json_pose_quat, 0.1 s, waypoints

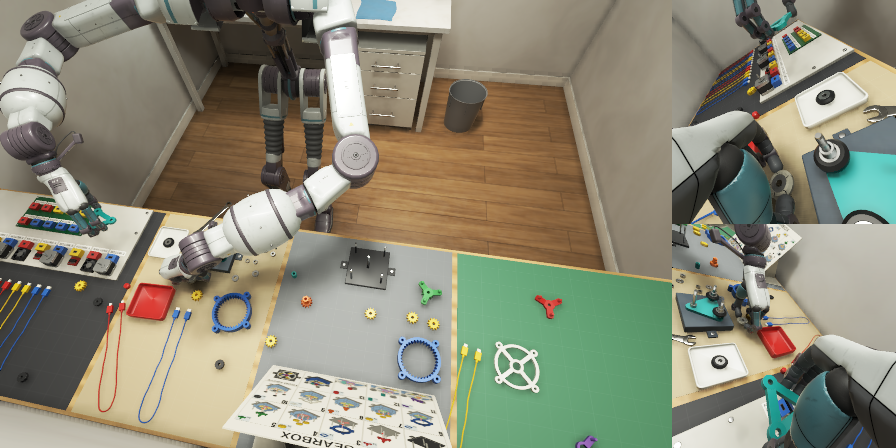R 651 -395 137, 0 0 -100, 79 61 0, 68, tips 23 13 154, 29 100 154, 5 101 155. L 752 -105 9, 0 0 -100, -17 99 0, 18, tips 24 -31 134, 26 -84 136, 9 -55 79. Base. Camera 1069 439 984, -51 -13 -85, -18 98 -4
{"right": {"position": [0.651, -0.395, 0.137], "rotation": [0.000, -0.440, -0.898, 0.000], "gripper": 0.068, "thumb": [0.023, 0.013, 0.154], "index": [0.029, 0.100, 0.154], "middle": [0.005, 0.101, 0.155]}, "left": {"position": [0.752, -0.105, 0.009], "rotation": [0.001, -0.085, 0.996, 0.002], "gripper": 0.018, "thumb": [0.024, -0.031, 0.134], "index": [0.026, -0.084, 0.136], "middle": [0.009, -0.055, 0.079]}, "base": [0.000, 0.000, 0.000]}

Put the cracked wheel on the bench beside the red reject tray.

{"right": {"position": [0.651, -0.395, 0.138], "rotation": [-0.001, -0.443, -0.897, 0.000], "gripper": 0.053, "thumb": [0.022, 0.034, 0.152], "index": [0.029, 0.087, 0.153], "middle": [0.006, 0.094, 0.153]}, "left": {"position": [0.752, -0.105, 0.079], "rotation": [0.004, -0.089, 0.996, -0.001], "gripper": 0.030, "thumb": [0.024, -0.021, 0.135], "index": [0.025, -0.094, 0.135], "middle": [0.009, -0.054, 0.086]}}
